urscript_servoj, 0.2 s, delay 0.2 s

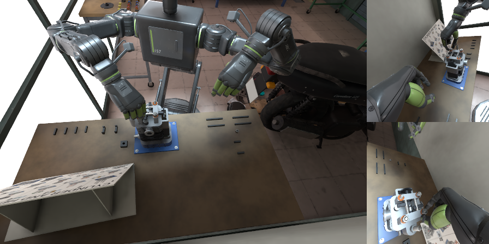R joints 104 19 -80 77 102 -71 -5, 523 30 1028, 1 -1 -100, 42 91 -1, 7, tips 16 31 124, 15 61 126, 7 45 69, -10 41 62, -21 41 56. L joints 94 70 -49 108 104 -91 29, 404 273 1093, -8 -25 -97, -94 35 -1, 11, tips 15 -28 125, 15 -65 126, 7 -43 74, -10 -40 66, -22 -39 59. Torso joints 301. Base. Camera 822 246 1498, -54 -10 -83, -24 97 3
servoj([1.8108, 0.3327, -1.3891, 1.3474, 1.7829, -1.2318, -0.0854]) # right
rq_move(237) # right
set_thumb([0.016, 0.031, 0.124]) # right
set_index([0.015, 0.061, 0.126]) # right
set_middle([0.007, 0.045, 0.069]) # right
set_ring([-0.010, 0.041, 0.062]) # right
set_little([-0.021, 0.041, 0.056]) # right
servoj([1.6409, 1.2208, -0.8594, 1.8932, 1.8210, -1.5946, 0.5088]) # left
rq_move(226) # left
set_thumb([0.015, -0.028, 0.125]) # left
set_index([0.015, -0.065, 0.126]) # left
set_middle([0.007, -0.043, 0.074]) # left
set_ring([-0.010, -0.040, 0.066]) # left
set_little([-0.022, -0.039, 0.059]) # left
set_torso([0.301])
set_base([0.000, 0.000, 0.0000])

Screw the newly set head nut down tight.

rq_move(255) # right
set_thumb([0.003, 0.037, 0.124]) # right
set_index([0.028, 0.057, 0.126]) # right
set_ring([-0.010, 0.041, 0.061]) # right
set_little([-0.021, 0.041, 0.055]) # right
rq_move(227) # left
set_index([0.015, -0.065, 0.125]) # left
set_middle([0.006, -0.044, 0.074]) # left
set_little([-0.021, -0.039, 0.059]) # left
